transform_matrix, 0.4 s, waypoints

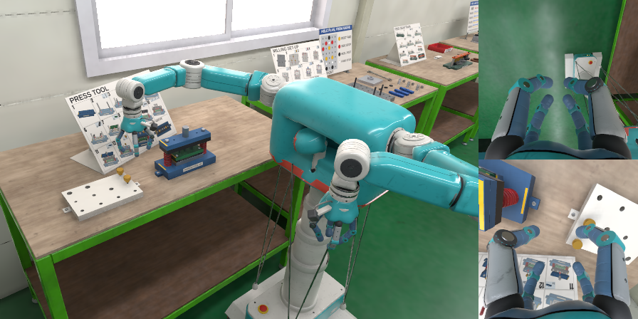R 520 -454 130, 0 1 -100, 92 -38 0, 71, tips 0 -42 123, 41 0 123, 0 42 123, -41 0 123. L 401 289 213, 2 0 -100, 67 -74 1, 26, tips 0 20 123, 19 0 123, 0 -19 123, -19 0 123. Base. Camera 997 606 801, -57 -63 -53, -76 64 7
right matrix: 0.383 0.924 -0.002 0.520 0.924 -0.383 0.005 -0.454 0.004 -0.004 -1.000 0.130; gripper: 0.071; thumb: 0.000 -0.042 0.123; index: 0.041 0.000 0.123; middle: 0.000 0.042 0.123; ring: -0.041 0.000 0.123
left matrix: 0.742 0.670 0.019 0.401 0.671 -0.742 0.000 0.289 0.014 0.013 -1.000 0.213; gripper: 0.026; thumb: 0.000 0.020 0.123; index: 0.019 0.000 0.123; middle: 0.000 -0.019 0.123; ring: -0.019 0.000 0.123
base: 0.000 0.000 0.000

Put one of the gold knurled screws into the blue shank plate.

right matrix: 0.383 0.924 0.005 0.572 0.924 -0.383 0.010 -0.427 0.011 0.001 -1.000 0.078; gripper: 0.052; thumb: 0.000 -0.034 0.123; index: 0.032 0.000 0.123; middle: 0.000 0.033 0.123; ring: -0.032 0.000 0.123
left matrix: 0.742 0.671 0.019 0.401 0.671 -0.742 0.000 0.290 0.014 0.013 -1.000 0.213; thumb: 0.000 0.019 0.123; index: 0.020 0.000 0.123; middle: 0.000 -0.020 0.123
